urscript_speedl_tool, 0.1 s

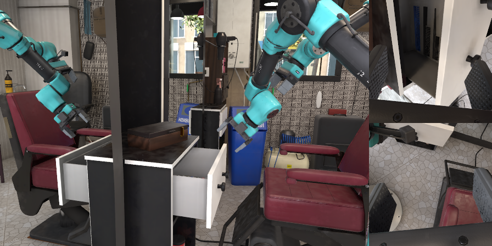R 378 70 1155, -60 79 10, -10 -19 98, 94. L 179 266 1060, -62 72 31, 65 69 -32, 94. Camera 509, 0 19 98, 100 -1 0

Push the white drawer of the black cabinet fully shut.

speedl(in_tool([0.000, 0.000, 0.000, 0.00, 0.00, 0.00]), a=5) # right
rq_move(0) # right
speedl(in_tool([0.019, 0.234, -0.001, -0.09, -0.17, -0.13]), a=5) # left
rq_move(0) # left
